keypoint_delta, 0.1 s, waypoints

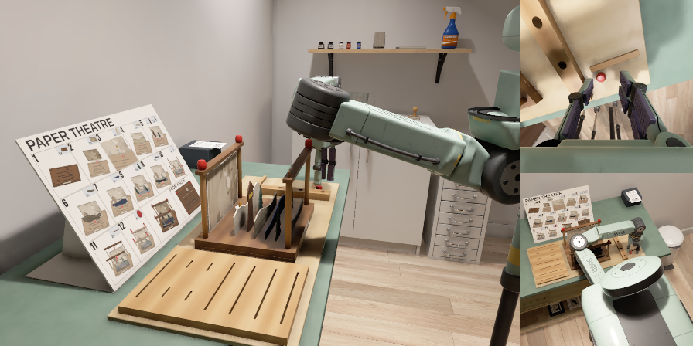R 177 354 1059, 0 100 0, 58 0 81, 43. Base. Camera 1229, 0 31 95, 100 0 0

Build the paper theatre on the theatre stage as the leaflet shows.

R501520499500500500500499500 B499500500
